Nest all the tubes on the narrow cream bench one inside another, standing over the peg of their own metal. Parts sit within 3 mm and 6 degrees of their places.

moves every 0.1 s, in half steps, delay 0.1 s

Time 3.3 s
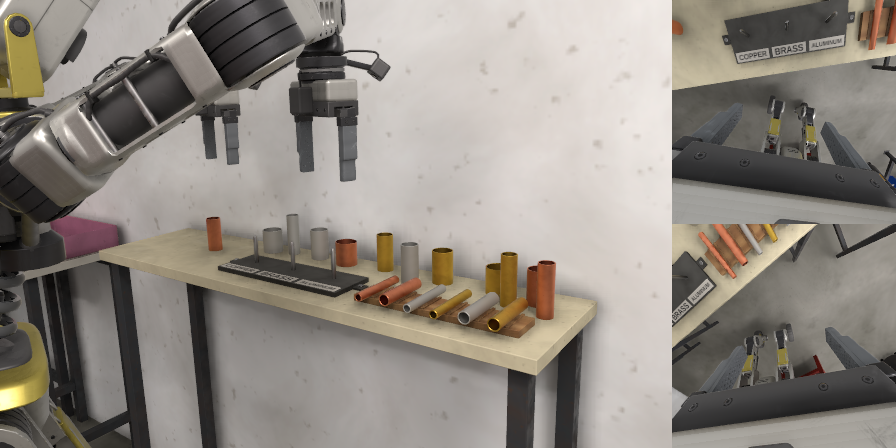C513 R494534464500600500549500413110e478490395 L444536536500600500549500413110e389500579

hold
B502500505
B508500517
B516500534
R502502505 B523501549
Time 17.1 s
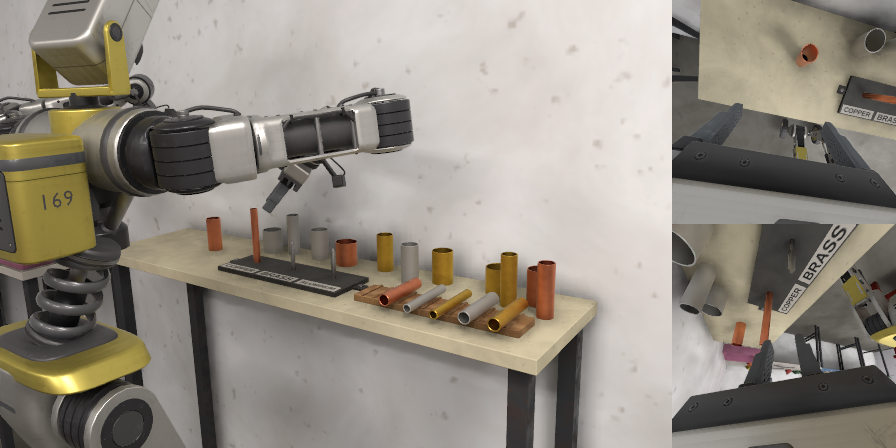C513 R463565562442579520495521402031e517517482 L396556601511598514578500437110e321517584

R549518445509482468500
R548518447509484468500
R549518445509484468500
R549518445509484468500
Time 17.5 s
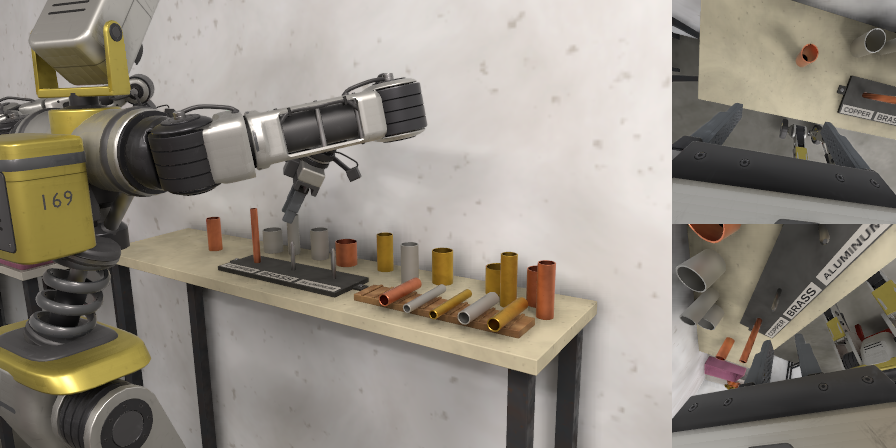C513 R474569550460589520513527405031e520512472 L396556601511598514578500437110e321517583

R549518445509482468500
R549518445509482468500
R551516446509484468500
R551516446509484468500e504494438
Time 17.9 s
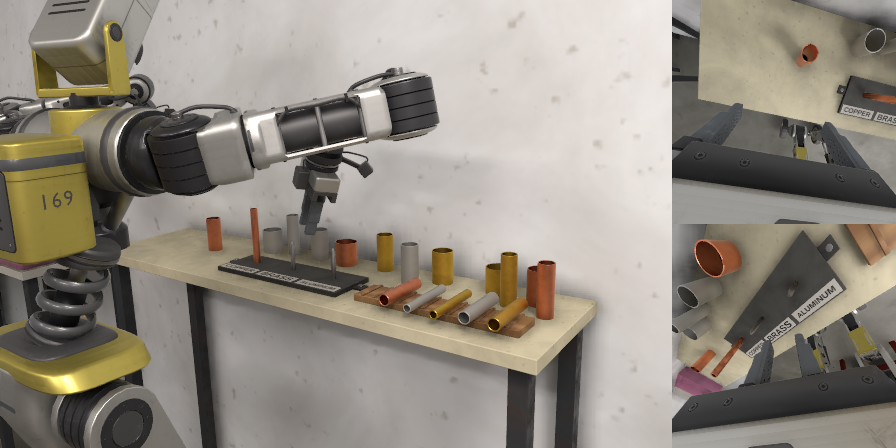C513 R484572538479595522531528409031e522511459 L396556601511598514578500437110e321517583

R551516446509484468500e502498439
R548516447509484468500e500502434
R548516447509484468500
R550514448509482468500
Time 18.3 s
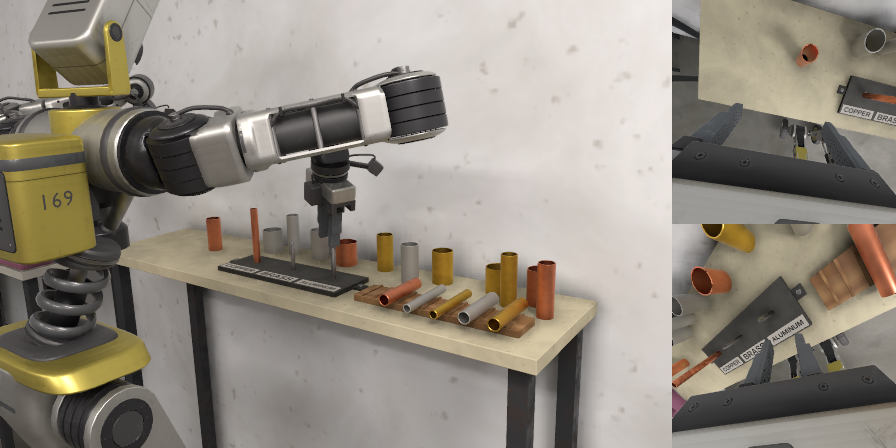C513 R495576526499596528549525416031e522512445 L396556601511598514578500437110e321518584

R551514446509482468500 L500498500
R551514446509484468500
R548514447509484468500
R547514448509484468500
